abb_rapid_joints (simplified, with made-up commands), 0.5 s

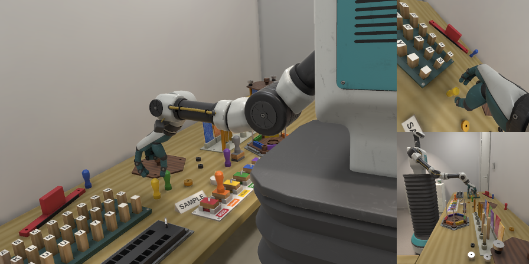R joints 41 3 51 13 -57 -19, 648 -230 82, -1 0 -100, 97 24 -1, 40, tips 14 19 124, 24 74 126, 7 74 125, -10 41 66, -22 39 59. Torso joints 451. Base. Camera -100 547 546, 56 -76 -32, -82 -56 -10
MoveAbsJ [40.7,2.7,51.1,12.9,-56.8,-18.9], v10, fine, tool0;
g_MoveTo 39.6;
Set_thumb [14.4,19.4,124.4];
Set_index [23.7,73.7,125.7];
Set_middle [6.6,74.3,124.9];
Set_ring [-9.9,40.6,66.4];
Set_little [-21.7,38.9,59.4];
Set_torso [450.9];
Set_base [0.0,0.0,0.0];

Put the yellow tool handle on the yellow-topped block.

MoveAbsJ [40.4,2.8,51.6,13.1,-57.0,-18.9], v10, fine, tool0;
g_MoveTo 39.7;
Set_thumb [14.5,19.4,124.5];
Set_middle [6.6,74.7,125.0];
Set_ring [-9.9,40.7,66.5];
Set_little [-21.4,38.8,59.4];
